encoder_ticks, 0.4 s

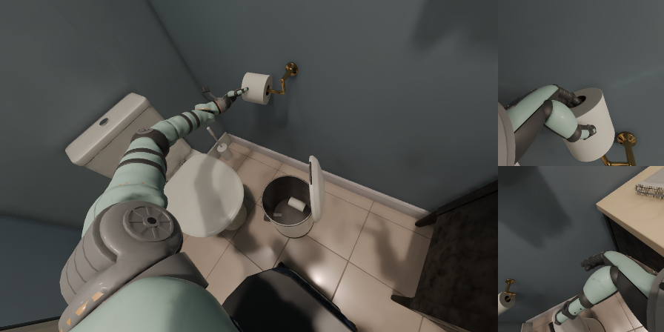R joints 64 74 -24 141 -145 74 -57, 533 -96 858, 21 92 -34, 82 -36 -44, 81, tips 13 -10 103, 18 89 104, 3 90 105. L joints 48 78 -47 50 17 47 160, 684 558 710, 65 -75 15, -72 -54 44, 26, tips 13 -18 104, 18 -58 105, 3 -55 105. Torso joints 45. Camera 279 59 1100, 25 53 -81, 61 -74 -29
2779,2890,1778,3656,393,2885,1404,81,13,-10,103,18,89,104,3,90,105,2592,2941,1512,2614,2247,2588,3873,26,13,-18,104,18,-58,105,3,-55,105,45

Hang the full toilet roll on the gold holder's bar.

2778,2891,1778,3656,393,2885,1404,81,13,-10,103,18,89,104,3,90,105,2596,2939,1509,2611,2239,2593,3870,11,15,-41,98,17,-43,101,3,-48,103,46
